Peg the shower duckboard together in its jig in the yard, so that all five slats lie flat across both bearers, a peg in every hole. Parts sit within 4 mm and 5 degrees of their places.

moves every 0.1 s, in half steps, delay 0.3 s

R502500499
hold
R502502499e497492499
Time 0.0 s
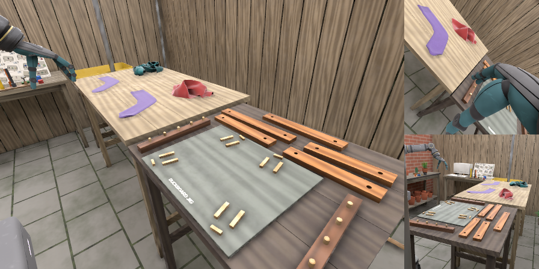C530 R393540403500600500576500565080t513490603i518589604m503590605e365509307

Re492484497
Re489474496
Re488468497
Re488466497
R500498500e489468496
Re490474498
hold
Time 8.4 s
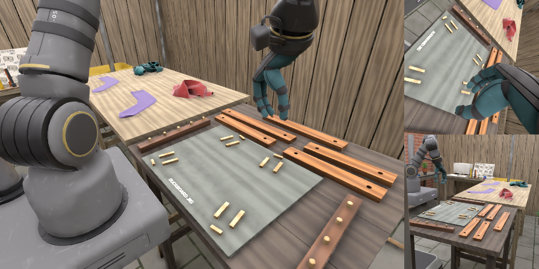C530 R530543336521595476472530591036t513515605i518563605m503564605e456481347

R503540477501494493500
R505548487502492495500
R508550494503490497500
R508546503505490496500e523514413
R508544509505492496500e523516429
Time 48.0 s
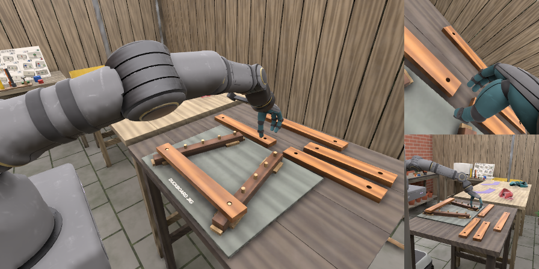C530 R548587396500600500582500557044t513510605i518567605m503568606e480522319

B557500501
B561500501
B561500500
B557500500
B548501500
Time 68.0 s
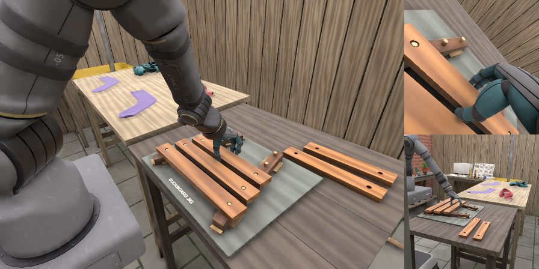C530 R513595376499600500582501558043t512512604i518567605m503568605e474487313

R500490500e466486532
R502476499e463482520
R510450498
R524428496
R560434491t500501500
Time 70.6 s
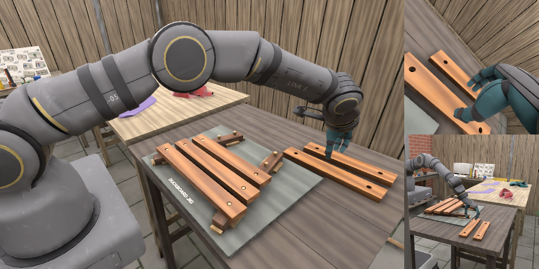C530 R583587364500600500580500560044t513511604i518567605m503568605e491517329

R500562500
R500550500t500499500
R500542500
R500528500
hold
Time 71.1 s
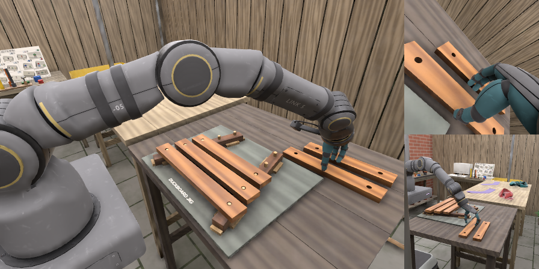C530 R583598364500600500580500560048t513509604i518570605m503570605e492522329

hold
hold
Rt500503500i500497500m500497500
Rt500505500i500495500m500495500
Rt500505500m500495500
Rt500505500i500495500m500495500
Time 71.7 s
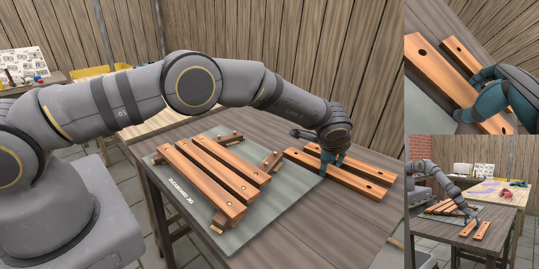C530 R583602364500600500580500560049t513509604i518570605m503570605e493525329

Rt500499500i500495500m500499500
Rt500502500i499499500
Rt500507499i499497499m500498499
Rt501512499i499495499m500497499
R500494500t501512498i500494499
R500464500t501512498i500493499m500495499
R498428501
R485404505
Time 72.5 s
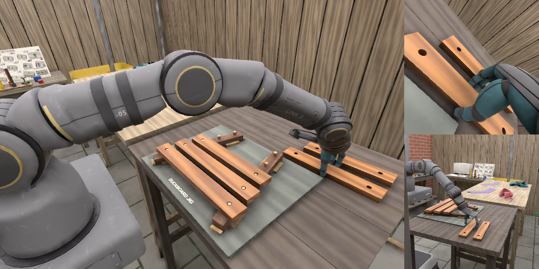C530 R583602364500600500580500560040t513512604i517565605m503565605e493525329

R464400512
R432424523e448392516
R403452533
R382478540
R374492542500502500500
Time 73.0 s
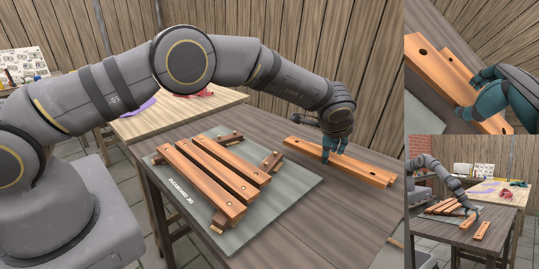C530 R581590365500600500580500559039t513513604i518565605m503565605e490515329

R372500543
R371502543
R372502543499502503500
R372502543
R372502543
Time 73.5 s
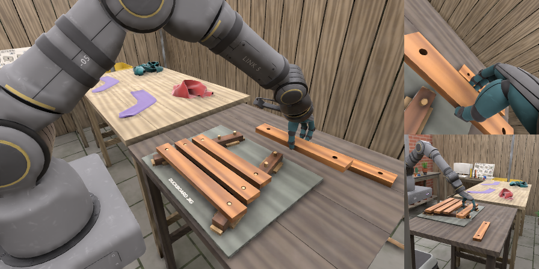C530 R559584373501600501581499559039t513513604i518565605m503565605e477495332

R378504540
R403512532
R435518522
R467516510t499511499
hold
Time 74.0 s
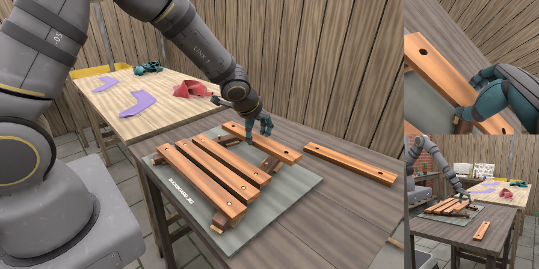C530 R533584382500600500581500558039t513513604i518565605m503565605e464485334

hold
hold
R500500500
R500500500
R500506500500502500500
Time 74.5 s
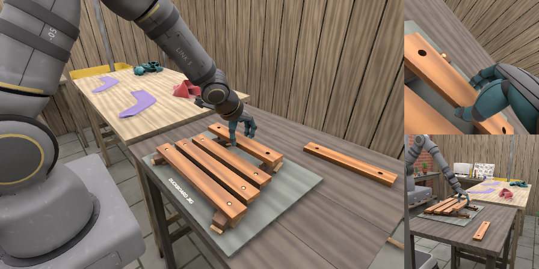C530 R525587385500600500582500558039t512513604i518565605m503565605e460484336

R500514500
R500520500
R500520500500502500500
R499516498
R500512500t502511498
R500510500
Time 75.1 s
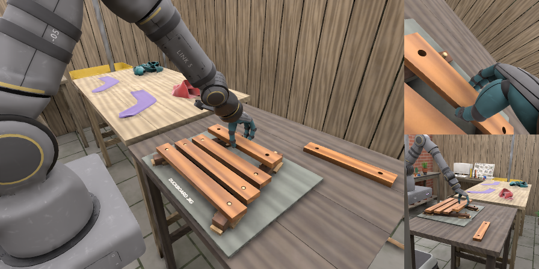C530 R525589385500600500582500557039t512513604i518565605m503565605e462485336

R502510499
R500510500
R500506500
hold
hold
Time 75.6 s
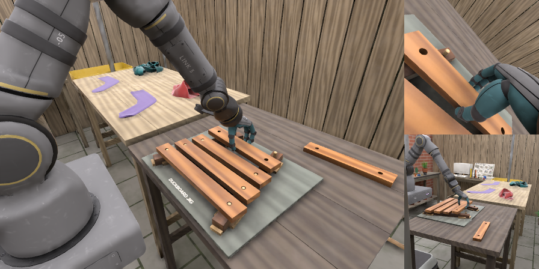C530 R525591385500600500582500557039t512513604i518565605m503565605e464486336

R500502500
R499504498
R499508498
R499510498
R498512501
R500510500
R500508500
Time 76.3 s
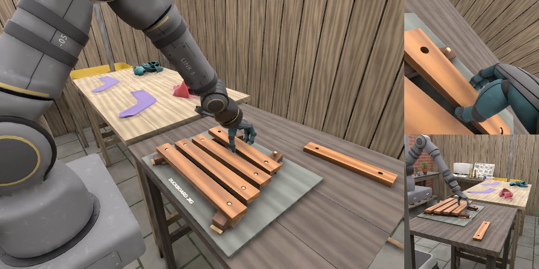C530 R525592385500600500582500557039t512513604i518565605m503565605e465486336

hold
R500502500
hold
hold
Rt500506500i500497500m500498500
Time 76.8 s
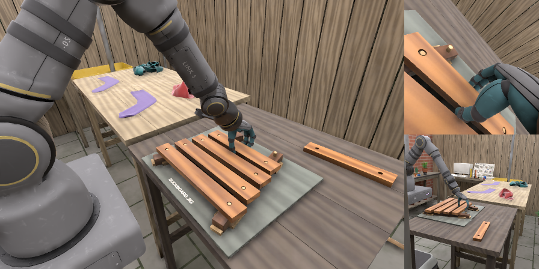C530 R525594385500600500582500557039t512513604i518565605m503565605e466487336

Rt500499500i500499500m500499500
Ri500501500m500501500
Rt500499500i500502500m500502500
Rt500499500
R500502500
R500496500
R500488500
R505464498
R515434494t501498500
R541426484t501500500
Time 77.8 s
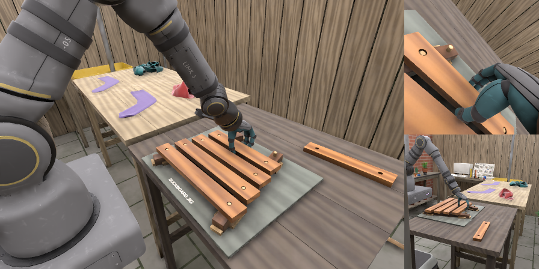C530 R525594385500600500582500557043t512511604i518567605m503567605e466487336

R578448468500498500500
R610478452500496500500
R628500444500494500500e572538475
R633508440e577550477
R634510442500496500500i500501500
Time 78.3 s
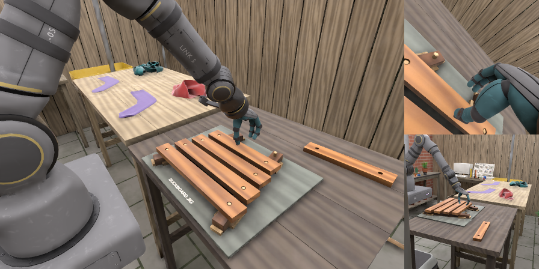C530 R530584383500600500582500557044t513510604i518567605m503567605e461484335

R634510442500496500500
R633512440499494498500
R633512440
R635512439501496497500
R612510451
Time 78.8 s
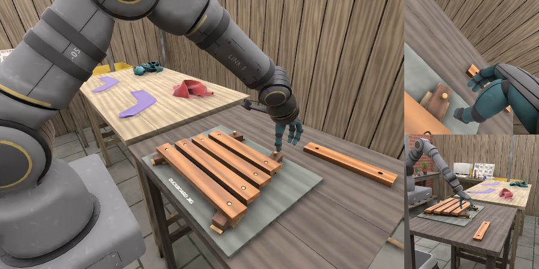C530 R556585371499600500580501560044t513510604i518567605m503567605e476494331

R571508467502498499500
R531504486
hold
hold
hold
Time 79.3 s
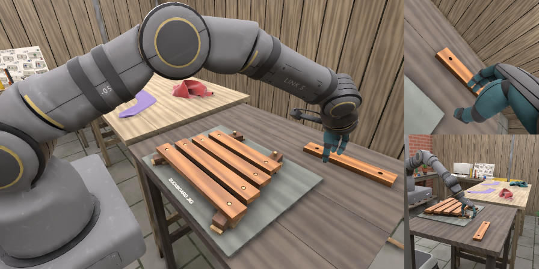C530 R580587360499600500578501562044t513510604i518568605m503567605e490512327

B501500500
B509500500
B524500500
B540500501
B547500501
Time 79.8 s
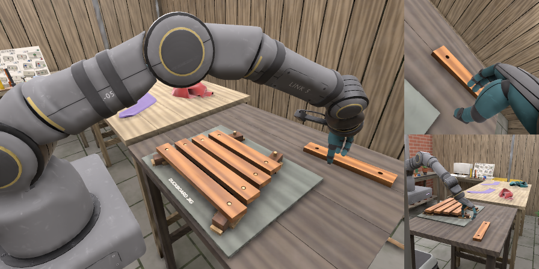C530 R581587360500600500578500562044t513510604i518568605m503567605e490514327

B544500501
B533500500
B517500500
hold
hold
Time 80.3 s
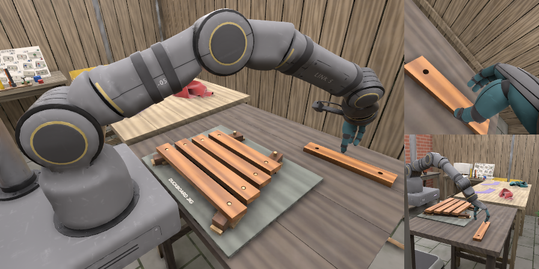C530 R598588372500600500578500562044t513510604i518568605m503567605e505514338

hold
hold
R499532498t500498500i500503500m500503500
R498560496
R498572496i500502500
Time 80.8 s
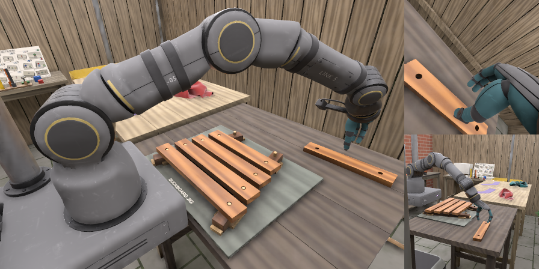C530 R600587373500600500578500562044t513510604i518568605m503567605e509514340

R501562497
R499550498
R499542498
R500528500
R500516500
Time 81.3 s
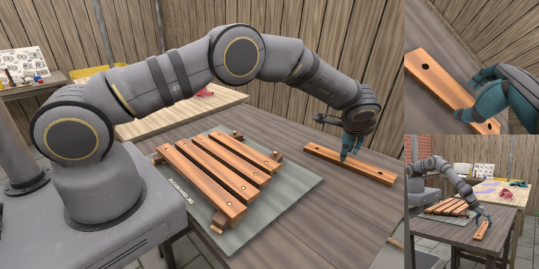C530 R599598372500600500578500562049t513509604i518570605m503570605e511518339

hold
hold
hold
hold
Rt500506500i500495500m501495500
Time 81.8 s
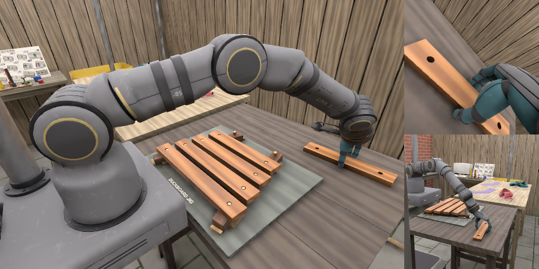C530 R599602373500600500578500562049t513509604i518570605m503570605e512522339

hold
Ri500495500m500495500
Rt500499500i500498500m499500500
Rt500503500i500498500m500499500
Rt501508499i500496499m500498499
Rt501512499i500494499m501496499
Ri500494499
R500478500t500511498i500493499m500495499
R500442500
R488410503
R469396509t501511499
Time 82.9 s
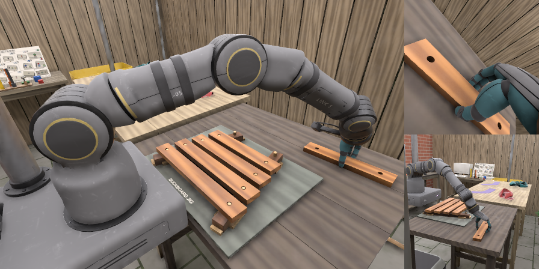C530 R599602372500600500578500562040t513513604i518566605m504566605e512522339

R439412520500502500500
R406442530
R383470538500504500500
R370488542
R365498541499504503500
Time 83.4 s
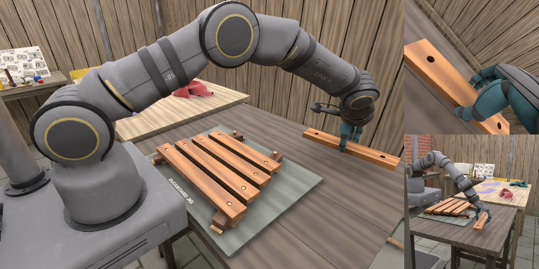C530 R595588374500600500578500562039t513513604i518565605m503566605e507509340

R363502542
R363502542499504503500
R363502542
R363502542
R365504541501504502500
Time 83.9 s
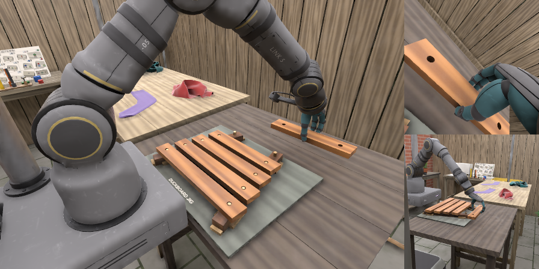C530 R571584382500600500580500560039t513513605i518565605m503566605e493491340

R382508534
R409516527
R444518516
hold
hold
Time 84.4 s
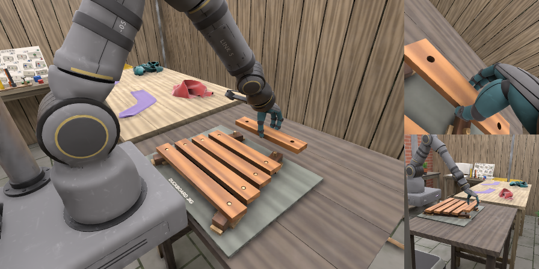C530 R544585391500600500581500558039t513513605i518565605m503566605e479482342

hold
hold
R502510499498500501500
R502520499496500502500
R500522500
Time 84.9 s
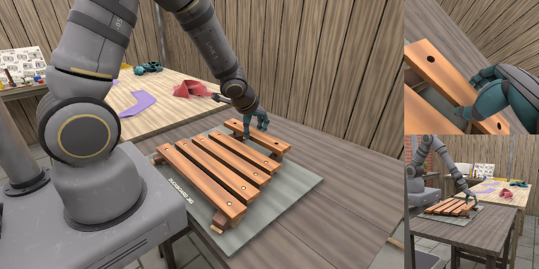C530 R536587393500600500582500558039t513513605i518565605m503566605e477481343

R500520500
R500514500
R502512499
R500510500
R500508500
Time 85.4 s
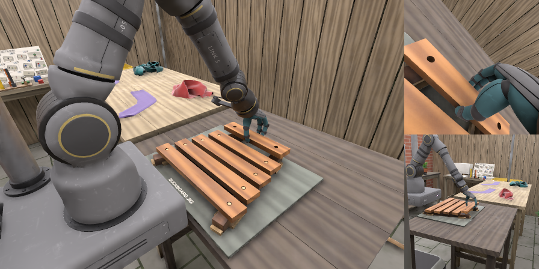C530 R536590393499600499582502558039t513513605i518565605m503566605e479482344

R500506500
hold
hold
hold
R500504500
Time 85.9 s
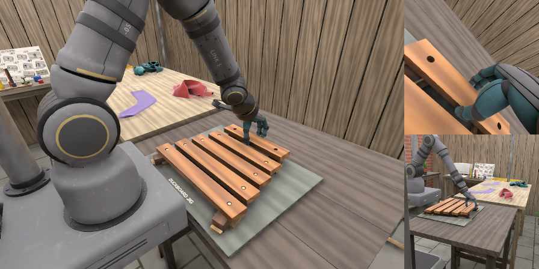C530 R537592393499600499582502558039t513513605i518565605m503566605e481483344

R500510500
R500512500
R500512500
Rt500511498
hold
hold
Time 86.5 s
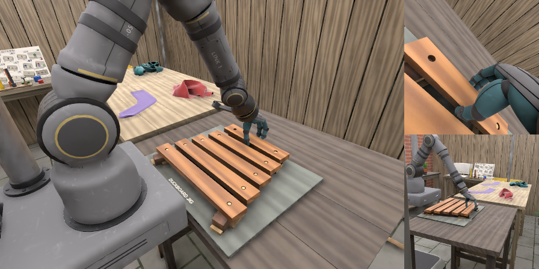C530 R537594393499600499582502558039t513513605i518565605m503566605e482484344

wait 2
Rt500506499i500497500m500498500
Rt500499500i500499500m500499500
Ri500501500m500501500
R499502498t500499500i500502500m500502500
R501496497
R502488499
R502470499t500499500
R500450500i500499500m500499500
R500446500
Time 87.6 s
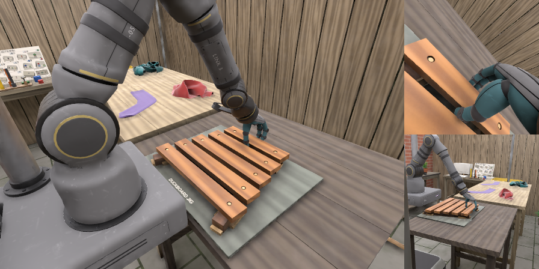C530 R536594393499600499582502558043t513512604i518567605m503568605e483485344

hold
Ri500501500
R502494499i500501500m500501500
hold
hold
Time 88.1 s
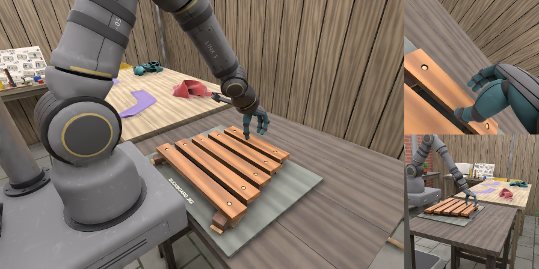C530 R536587393499600499581502558043t513511604i518567605m503567605e476481345

R500470500t500497500i500503500m500503500
R500438500t500492500i500508500m500508500
R500408500t500486500i500513500m500513500
R500398500t500485500i500516500m500517500
R501398502t500485499i500513499m500515500e434480489
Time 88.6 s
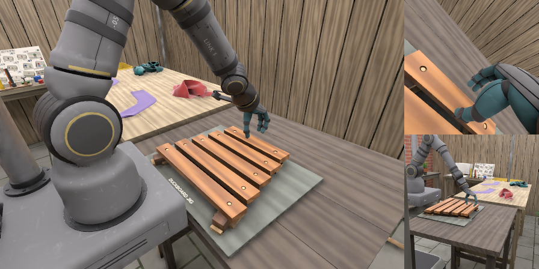C530 R537585393499600499582502558045t513511604i518568605m503568605e474480345

R500398500e446482480
R501398502i500503499e459484470
R502398499e470484461
R502400499
R502406499
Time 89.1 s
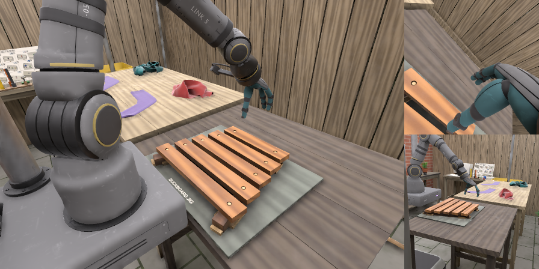C530 R536566393499600499581501558080t512491604i518587605m503589605e460476344

R502432499
R502462499
hold
hold
hold
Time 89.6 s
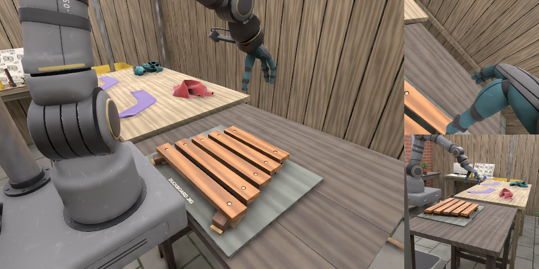C530 R536546393499600499582502558080t512489603i518589604m503590605e456473336

hold
hold
hold
hold
hold
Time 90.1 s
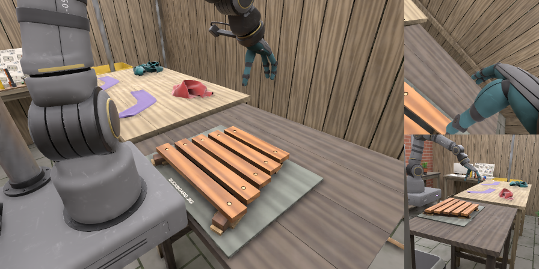C530 R536545393499600499582502558080t512489603i518589604m503590605e456473335

hold
hold
hold
hold
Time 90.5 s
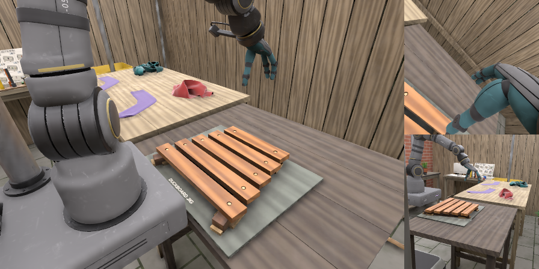C530 R536545393499600499582502558080t512489603i518589604m503590605e456473335

hold
hold
hold
hold
hold
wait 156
done
